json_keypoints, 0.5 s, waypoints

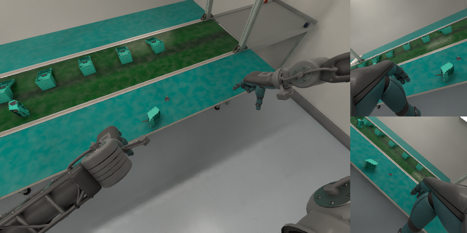R 358 -487 263, 0 0 -100, 100 0 0, 72, tips 15 -12 123, 16 105 124, 6 44 74, -10 40 66. L 479 -23 238, 4 -15 -99, -100 -6 -3, 70, tips 15 -7 125, 21 -90 126, 4 -93 125, -12 -91 122. Base. Camera 215 -41 746, 42 -31 -85, -60 -80 0
{"right": {"points": [358.2, -486.9, 383.0, 312.3, -486.9, 263.0, 404.1, -486.8, 263.0], "thumb": [15.1, -12.3, 123.0], "index": [15.6, 105.5, 123.8], "middle": [5.9, 43.6, 74.3], "ring": [-10.2, 40.1, 66.4]}, "left": {"points": [474.2, -5.0, 356.0, 434.7, -26.4, 236.1, 524.1, -20.6, 239.0], "thumb": [15.2, -6.8, 125.5], "index": [21.0, -90.2, 126.2], "middle": [4.1, -92.9, 125.3], "ring": [-12.4, -91.1, 121.6]}, "base": [0.0, 0.0, 0.000]}

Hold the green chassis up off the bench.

{"right": {"points": [358.2, -487.0, 382.9, 312.4, -487.0, 262.9, 404.1, -486.9, 263.0], "thumb": [14.9, -12.0, 123.1], "index": [15.8, 105.6, 124.2], "middle": [5.9, 43.6, 74.2], "ring": [-10.2, 40.1, 66.3]}, "left": {"points": [501.9, 0.1, 311.0, 480.0, -64.7, 203.6, 563.2, -45.7, 209.2], "thumb": [15.3, -5.4, 124.5], "index": [21.0, -88.2, 125.2], "middle": [4.1, -88.6, 125.4], "ring": [-12.5, -89.2, 121.6]}, "base": [0.0, 0.1, 0.000]}
